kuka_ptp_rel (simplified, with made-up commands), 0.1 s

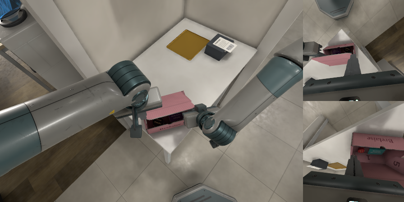R joints 105 18 -128 126 -138 78 132, 612 -98 906, 67 -9 -74, 17 98 4, 2. L joints 120 28 -115 109 -77 69 67, 595 111 1044, 16 -2 -99, 13 99 0, 0. Torso joints 693. Base. Camera 370 113 1539, 47 -9 -88, -37 -92 -10

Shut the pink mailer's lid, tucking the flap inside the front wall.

R: PTP_REL {A1 0.01, A2 -0.07, A3 0.03, A4 0.03, A5 0.04, A6 0.08, A7 0.04}
R: GRIP(0.1)
L: PTP_REL {A1 -1.44, A2 -1.80, A3 0.35, A4 -2.40, A5 1.36, A6 0.76, A7 -0.80}
